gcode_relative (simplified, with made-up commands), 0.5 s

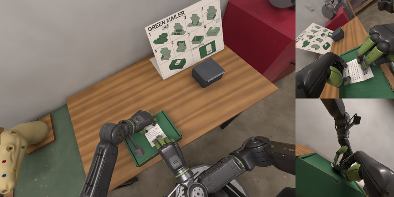R 426 53 95, 81 -8 -58, 58 -8 81, 0, tips 15 41 124, 23 52 125, 6 53 125, -10 43 56, -22 42 51. L 500 47 90, 0 -5 -100, -17 98 -5, 30, tips 15 -24 124, 21 -69 125, 4 -69 125, -13 -70 122, -27 -72 109. Base. Camera 291 74 729, 46 -15 -88, -58 -80 -17

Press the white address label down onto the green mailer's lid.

T1 G91 G1 X-0.3 Y-0.2 Z3.4 A0.0 B0.0 C0.0 S6.4
T1 M100 (thumb) -1.2 -14.6 3.2
T1 M100 (index) 1.5 11.1 2.0
T1 M100 (middle) 0.6 10.4 2.2
T2 G91 G1 X0.6 Y0.2 Z-8.3 A0.0 B0.0 C0.0 S29.9
